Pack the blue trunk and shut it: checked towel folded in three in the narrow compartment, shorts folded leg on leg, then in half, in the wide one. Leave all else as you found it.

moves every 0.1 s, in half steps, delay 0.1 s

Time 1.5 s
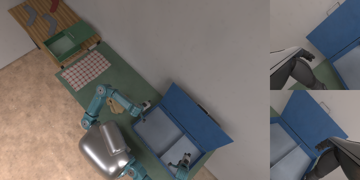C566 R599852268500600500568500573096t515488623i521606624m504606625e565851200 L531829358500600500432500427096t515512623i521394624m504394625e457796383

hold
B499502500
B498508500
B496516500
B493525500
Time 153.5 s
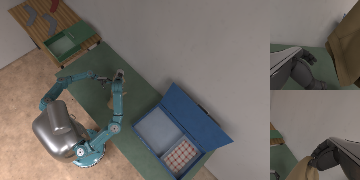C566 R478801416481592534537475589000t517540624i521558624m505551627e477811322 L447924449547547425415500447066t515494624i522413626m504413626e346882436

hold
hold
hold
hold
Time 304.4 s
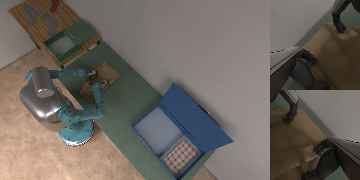C566 R434951462501600501560498580070t515504624i521589626m504589625e436896370 L403951491502600501424502435070t515495624i522411626m504411625e310909474

hold
hold
R500504500 L500504500
R500506500
L500504500
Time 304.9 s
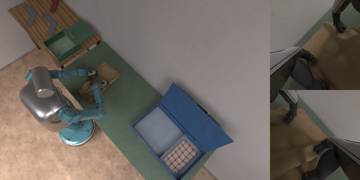C566 R434952462501600501560498580070t515504624i521589626m504589625e436897370 L403952491502600501424502435070t515495624i522411626m504411625e310910473

hold
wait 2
R500504500 L500502500
R500506500 L500504500
L500504500
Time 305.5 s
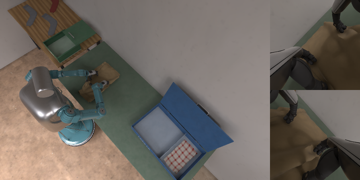C566 R434952462501600502560498580070t515504624i521589626m504589625e436897370 L403952491502600501424502435070t515495624i522411626m504411625e310910473

R500504500500500500500
Lt500501500
Rt500501500i500501500
hold
Ri500501499
R501506498 L500504500
R501508498 L500506500
L500506500
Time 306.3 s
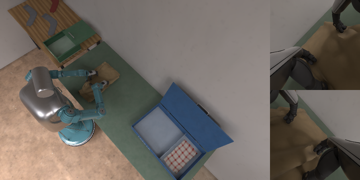C566 R434952462501600502560498580070t515504624i521589625m504589625e436897370 L403952491502600501424502435070t515496624i522411626m504411625e310910473

L500506500i499500499
hold
hold
Ri500500501
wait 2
Rt499501500 Lm501500500
Rt500502500m500499500 Lt500499499i500503500m501501500
Rt500506500i500496500m500495500 Lt500495500i500507500m500505500
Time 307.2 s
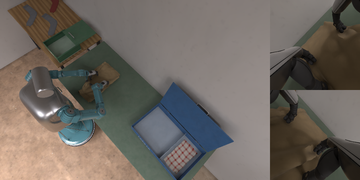C566 R434952462501600502560497580070t515504624i521589626m504589625e436897370 L403952491502600501424502435070t515496624i521411625m504411625e310910473

hold
Lt500494500i500506500m500505500
Rt500505500i500496500m500495501 Lt500494500i501506500m500505500
Rt500505500i500496500 Li501506500m500505500
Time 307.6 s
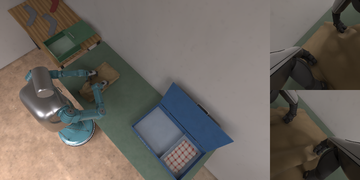C566 R434952462501600502560497580063t515508624i521586626m504587625e436897370 L403952491502600501424502435061t515493624i521418625m504415625e310910473

Rt500505500i500496500m500495500 Lt500494500m500505500
Rt500505500i500496500m500495500 Lt500494500i500505500m500505500
Rt500505500i500496500m500495500 Li500505500m500505500
Ri500495500m500495500 Lt500494500m500505500
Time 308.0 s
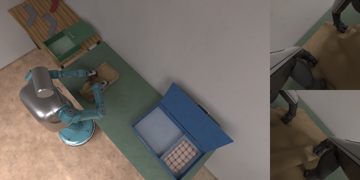C566 R434952462501600502560497580056t515511624i521582626m504584625e436897370 L403952491502600501424502435053t515489624i521423625m504420625e310910473

Rt500504500m500495500 Li500504500m500505500
Rt500504500i500495500m500495500 Lt500495500i500504500m500505500
Rt500504500i500495500 Lt501495500i500504500m500505500
Rt500504500i500495500m500495501 Lt501494500i500504500m500505500
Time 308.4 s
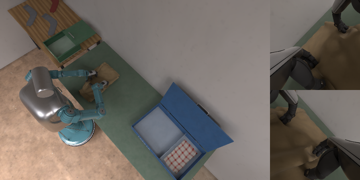C566 R434952462501600502560497580050t515514624i521578626m504580625e436897370 L403952491502600501424502435046t515487624i521427625m504424625e310910473

Rt500504500i500494500 Li500504500m500505500
Rt500505500i500494500m500495500 Lt500495500i500504500m500505500
Ri500494500m500495500 Lt500495500i500504500m500505500
Rt500505500i500493500m500495500 Lt500495500i500504500m500505500
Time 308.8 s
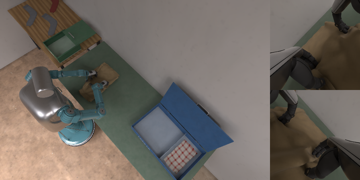C566 R434952462501600502560497580042t515517625i521572626m504576625e436897370 L403952491502600501424502435039t515484624i521431625m504429625e310910473

Rt500505500i500493499m500495500 Lt500494500i500505500m500505500
Rt500505500i500493499m500495500 Li500505500m500506500
Rt500505499i500493499m500495500 Lt500494500i500505500m500506500
R500508500t500506500 Lt500494500i500505500m500506500
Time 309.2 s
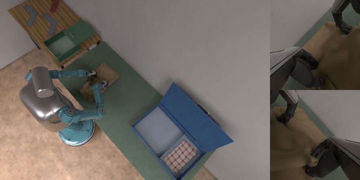C566 R434952462501600502560498580033t515520625i521566625m504571625e436897370 L403952491502600501424502435031t515481625i521436625m504434626e310910473

Ri500495500m500496501 Lt500494500i500505500m500506500
Rt500505500i500495500m500496501 Lt500493500i500505500m500506500
Rt500506500i500494500m500496501 Lt500493500i500506500m500506500
Rt500507500i500494500m500495500 Lt500493499i500506499m500507499
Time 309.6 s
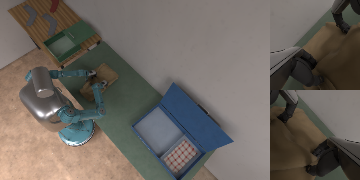C566 R434952462501600502560497580026t515523625i521562626m504567625e436897370 L403952491502600501424502435021t515476625i521441626m504439626e310910473

Rt500507500i500493500m500495500 Lt500492500i500506500m500507499
Rt500508499i500492499m500495500 Lt500492499i500506499m500507499
Rt500509499i500492499m500495500 Li500506500m500506500
Rt500504499i500491499m500495500 Lt500498499i499507499m500506500
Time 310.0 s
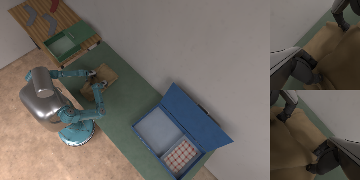C566 R434952462501600502560497580017t516527625i521557626m504562625e436897370 L403952491502600501424502435011t515472625i522446626m504445626e310910473

Ri500497499m500495500 Li499507498m500506499
Rt500507498i500495498m500499499 Lm500507499
Rt501520495i499487495m500495498 Lt501488498i499507498m500503498
Rt502531489i498482491m500492496 Lt502476493i499513494m501505496
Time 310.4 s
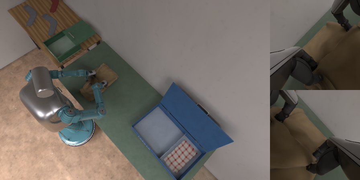C566 R434952462501600502560498580012t516528625i521550626m504560625e436897370 L403952491502600501424502435008t515473625i521451625m504450626e310910473

Rt503536486i498481489m500490496 Lt504466487i498520490m501508494
Ri497481490 Lt504466486m501509495
Rm500492497
hold
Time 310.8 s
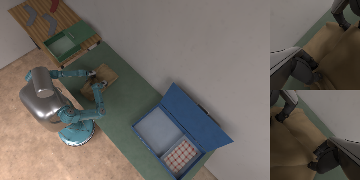C566 R433952462501600502560498580006t516534624i522552626m504558624e436897370 L403952490502600501424502435002t515469624i521452625m506451624e310910473

Li498520490m499509496
Rt503531487i497477489m501491497
Lt504467486m500510495
Lt504466486i498521489
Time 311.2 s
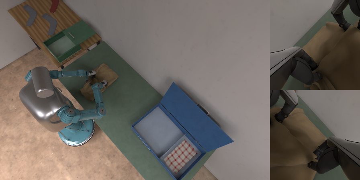C566 R433952462501600502560498580006t516534624i521553626m504557624e436897370 L403952490502600501424502435002t514470624i521453625m503452624e310910473

Rm500490496 Lm502510495
Rt503532486i498476489
hold
hold
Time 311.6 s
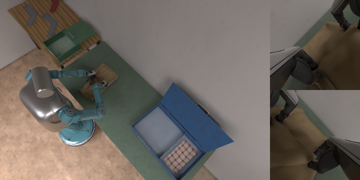C566 R433952462501600502560498580006t515533624i521552626m504557624e436897370 L403952491502600501424502435002t515470624i521453625m506452625e310910473

hold
Rm501490496
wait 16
R502500497 L499498502
R502490497 L499486502
R501476498i498476488 L499472502e502492513
R501462498t504533486 L499460502503500499500e502490515
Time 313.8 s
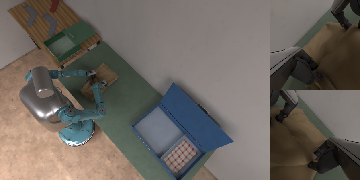C566 R434950462501600502560498580005t515533624i521552626m504555624e437896370 L403950491502600501424502435002t514470624i521453625m506452625e310909474

R500456500501500498500 L499456502e503490514
R502456501 L500458500
R502458501m500492496 L500458500
R500458500 L500458500
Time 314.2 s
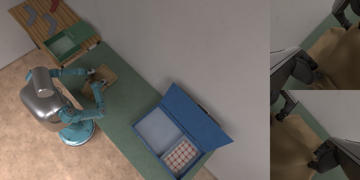C566 R434941462502600502560497580004t516534624i521552626m504555624e439894370 L403941491502600502424503435002t514470624i521453625m506452625e311907477

R500460500501500498500i497475488e514482504 L499460502
R501464498 L499464502501500498500
R500472500 L500472500
R500480500t503533485 L500480500
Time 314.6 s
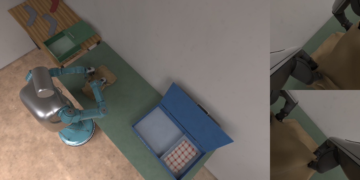C566 R434933462503600503560496580004t516534625i522552626m504554624e441890371 L403933491503600502424504435002t514470624i521453625m506452625e312906478

R500490500 L500490500
hold
hold
L500500500
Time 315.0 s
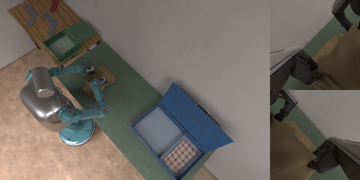C566 R434931462502600502560497580004t516534625i522552626m504554624e441890371 L403931491503600502425504435002t514470624i521453625m506452625e313906479

R500498500 L500498500
R500486500 L500486500
R501470498 L500470500
R501452498 L499454502
R501442498503500499500 L499442502
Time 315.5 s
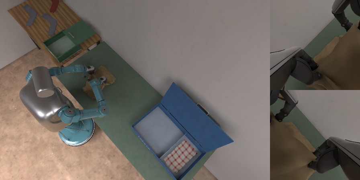C566 R434925462502600503560496580004t516534625i522552626m504554624e442888372 L403926491503600502425504435002t514470624i521453625m506452625e314904480

R501438498 L497436501501500498500
R502436497501500498500 L498436499
R501436498501500498500e513468510 L499436502503500499500
R501436498503500499500 L499436502504500498500
